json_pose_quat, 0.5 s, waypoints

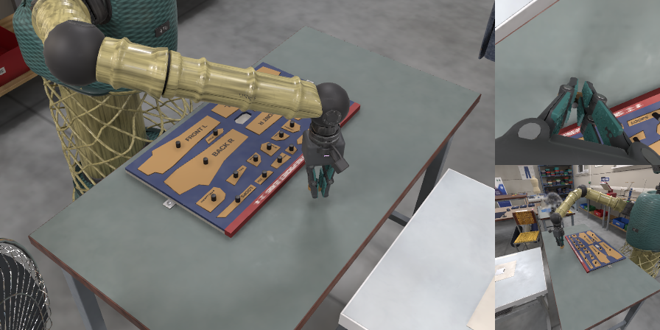R 843 -228 49, 0 0 -100, -75 -66 0, 11. Base. Camera 1214 -1047 996, -40 58 -71, 83 56 -1
{"arm": {"position": [0.843, -0.228, 0.049], "rotation": [0.001, -0.912, 0.410, -0.001], "gripper": 0.011}, "base": [0.000, 0.000, 0.000]}

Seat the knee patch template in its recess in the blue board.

{"arm": {"position": [0.666, -0.148, 0.068], "rotation": [-0.001, -0.973, 0.231, -0.001], "gripper": 0.000}}
